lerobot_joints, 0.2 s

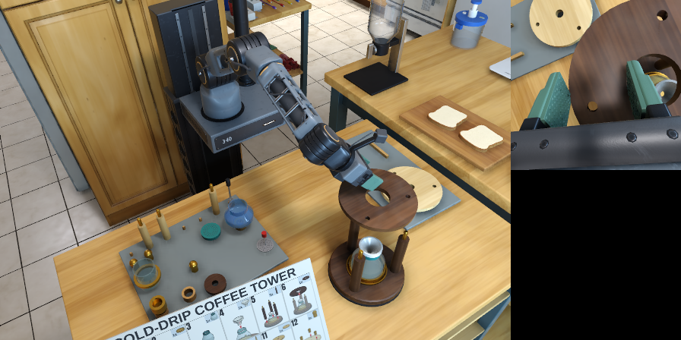R joints 2 51 57 48 68 86, 691 106 1118, 19 68 -71, 96 -27 -1, 61. Torso joints 592. Base. Camera 1201 -455 1837, -65 32 -69, 50 86 -7
{"j1.pos": 2.1, "j2.pos": 51.2, "j3.pos": 57.4, "j4.pos": 47.7, "j5.pos": 67.7, "j6.pos": 86.1, "grip.pos": 65, "t1.pos": 591.8, "forward.pos": 0.0, "left.pos": 0.0, "turn_left.pos": 0.0}

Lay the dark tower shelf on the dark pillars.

{"j1.pos": 4.4, "j2.pos": 60.6, "j3.pos": 39.8, "j4.pos": 45.1, "j5.pos": 73.6, "j6.pos": 90.9, "grip.pos": 56, "t1.pos": 591.9, "forward.pos": 0.0, "left.pos": 0.0, "turn_left.pos": 0.0}
